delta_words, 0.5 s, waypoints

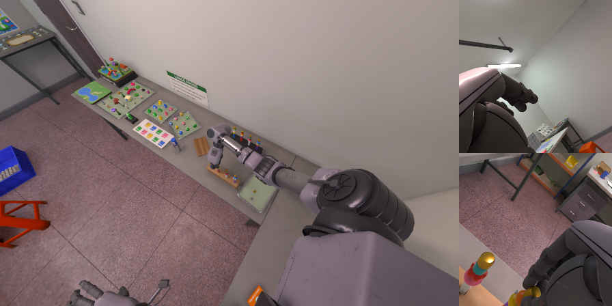R -70 821 391, 0 100 0, -44 0 -90, 7, tips 14 35 124, 21 56 126, 5 58 125, -12 43 55, -28 40 51. L -378 599 -125, -77 61 19, 58 79 -19, 96, tips 15 12 123, 26 -105 124, 5 -106 125, -16 -106 122, -40 -102 103. Base. Camera 983, 0 87 50, 100 0 0

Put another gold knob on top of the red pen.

R down 2 cw 60 close 7t501511496i499494498m500496498r500499501l500500500 L right 0 B500500500
